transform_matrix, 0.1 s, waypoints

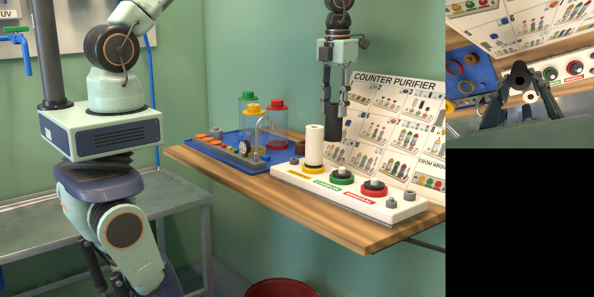R 568 -196 194, -1 0 -100, 0 -100 0, 46. Base. Camera -385 -1095 479, 52 80 -29, 83 -56 -3
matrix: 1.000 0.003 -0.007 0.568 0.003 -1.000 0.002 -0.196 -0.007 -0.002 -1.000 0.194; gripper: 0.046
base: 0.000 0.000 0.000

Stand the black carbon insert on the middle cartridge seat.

matrix: 1.000 0.004 -0.007 0.560 0.004 -1.000 -0.002 -0.242 -0.007 0.002 -1.000 0.200; gripper: 0.037
